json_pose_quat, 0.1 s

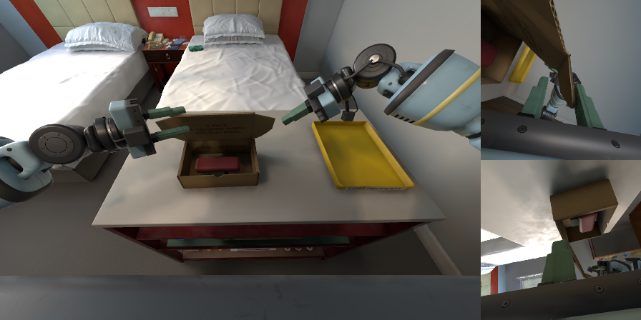R 581 -132 978, 1 74 -67, -100 1 0, 0. L 510 136 1031, 47 -88 -12, 24 0 97, 37. Base. Head 0 52. Camera 201 0 1272, 62 0 -78, 0 -100 0
{"right": {"position": [0.581, -0.132, 0.978], "rotation": [0.290, -0.643, 0.648, 0.287], "gripper": 0.000}, "left": {"position": [0.510, 0.136, 1.031], "rotation": [0.658, 0.702, 0.258, 0.091], "gripper": 0.037}, "base": [0.000, 0.000, 0.000], "head": [0.000, 0.900]}

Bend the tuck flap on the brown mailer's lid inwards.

{"left": {"position": [0.524, 0.140, 1.044], "rotation": [0.615, 0.705, 0.353, -0.015], "gripper": 0.036}, "head": [0.002, 0.899]}
